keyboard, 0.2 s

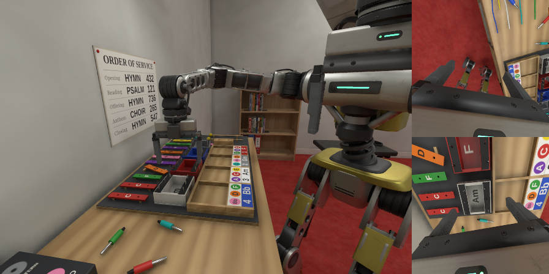R -86 221 509, 1 100 0, 100 -1 -4, 110. L 205 67 228, 0 100 0, -74 0 67, 110. Base. Camera 351, -1 29 96, 100 3 0

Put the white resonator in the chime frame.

R> a11 f10 s2 e6
